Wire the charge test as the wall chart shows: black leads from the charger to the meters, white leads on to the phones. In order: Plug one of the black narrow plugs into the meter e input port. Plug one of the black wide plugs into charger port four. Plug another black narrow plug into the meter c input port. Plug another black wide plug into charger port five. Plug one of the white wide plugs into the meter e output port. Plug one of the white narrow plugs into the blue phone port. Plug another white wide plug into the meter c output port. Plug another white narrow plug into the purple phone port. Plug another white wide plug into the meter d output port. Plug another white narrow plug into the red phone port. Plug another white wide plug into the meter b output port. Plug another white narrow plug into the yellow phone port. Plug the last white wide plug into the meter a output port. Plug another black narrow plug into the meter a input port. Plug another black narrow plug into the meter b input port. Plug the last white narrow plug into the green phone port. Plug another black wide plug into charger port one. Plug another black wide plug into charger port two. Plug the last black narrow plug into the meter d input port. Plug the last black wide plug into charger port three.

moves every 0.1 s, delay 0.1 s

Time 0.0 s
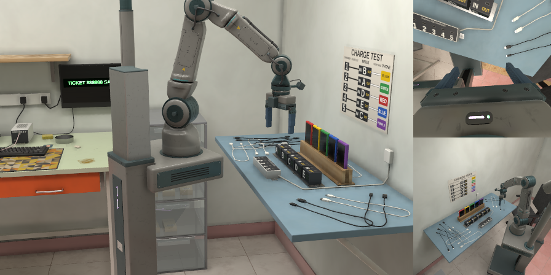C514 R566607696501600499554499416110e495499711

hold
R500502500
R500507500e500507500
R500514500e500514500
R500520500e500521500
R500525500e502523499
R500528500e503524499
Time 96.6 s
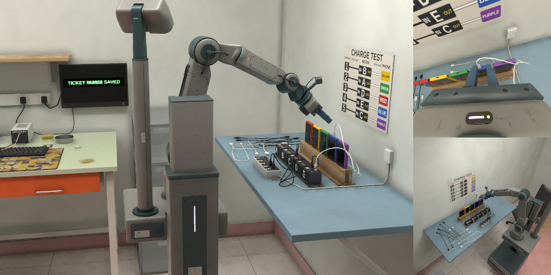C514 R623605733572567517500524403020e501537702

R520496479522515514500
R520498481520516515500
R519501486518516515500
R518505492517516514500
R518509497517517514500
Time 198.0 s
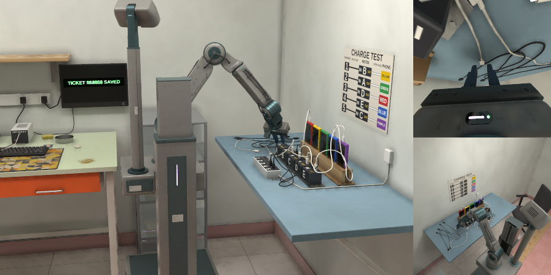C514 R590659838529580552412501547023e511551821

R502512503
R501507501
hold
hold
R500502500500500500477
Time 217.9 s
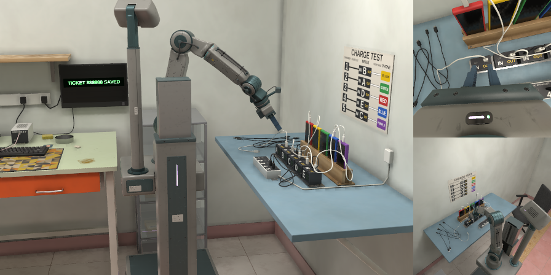C514 R583627800556583510496514401024e475536810

R515490526519525500500
R515495526519525500500
R515500526519524501500
R515503525519523501500
R514504525519523501500
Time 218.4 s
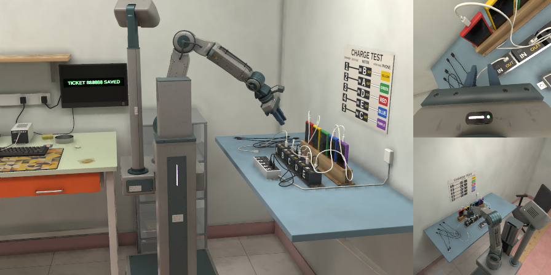C514 R590626812559580512461541418024e479537815

R514504524519523501500
R514504525519523501500
R515505525519522502500
R514506525520522502500
R515507525520522502500
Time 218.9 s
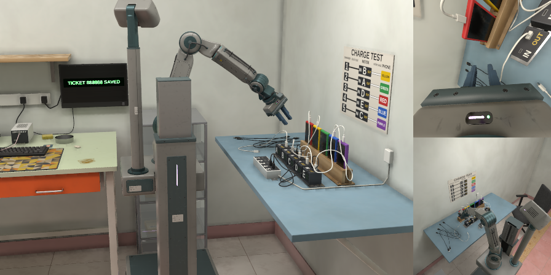C514 R597628824562577515434561456024e484539822

R514508525520522502500
R514508525520522502500
R514508525520522502500
R515508525520521502500
R515509525520521502500
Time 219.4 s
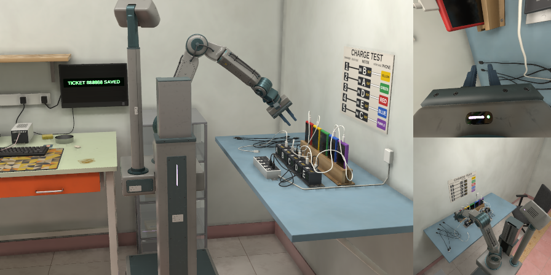C514 R605633838565574517424564512024e491543830

R515510525521521502500
R514511525521521503500
R514512525522521503500
R515513527523521503500
R515514526523521503500
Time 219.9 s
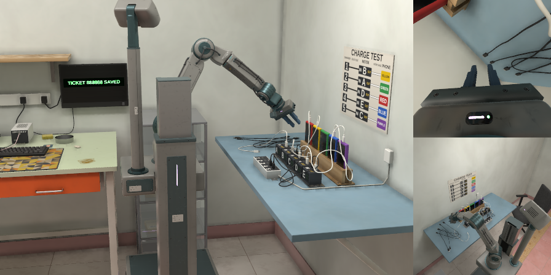C514 R611638849568570520433549556024e498548838

R515515525522520503500
R514518525521520503500
R515521524521519503500
R514525524521518504500
R513526523520517503500
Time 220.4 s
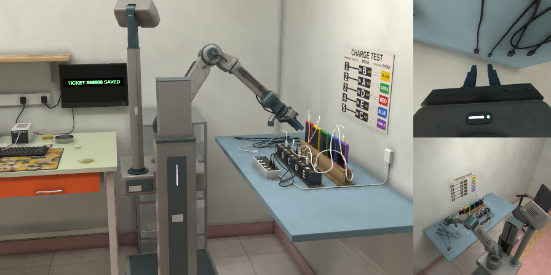C514 R619650863571567522459514590024e507556845

R510521517516513502500
R507514512511509501500
R504505505506505501500
hold
hold
